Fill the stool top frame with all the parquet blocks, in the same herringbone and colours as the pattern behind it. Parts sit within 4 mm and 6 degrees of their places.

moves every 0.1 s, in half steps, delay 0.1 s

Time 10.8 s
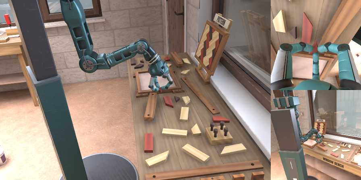C529 R516655530500600500403500523015t500483636i513507636m486508637e434612534

B505500510
R501500498 B516500520
B531501538
R505502505 B543502555
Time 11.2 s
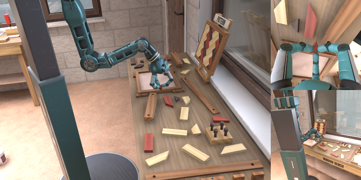C529 R518655537501600501402501518015t500483636i513507636m486508637e436612537

B550503565
B551503566
R499500502498500501500 B548503562
B540502551
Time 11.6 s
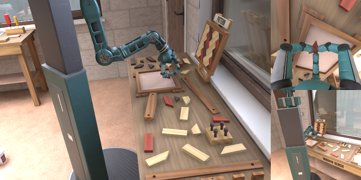C529 R532656570500600500400500500015t500483636i513507636m486508637e449612553

B527501535
B513501515
R498498492
hold
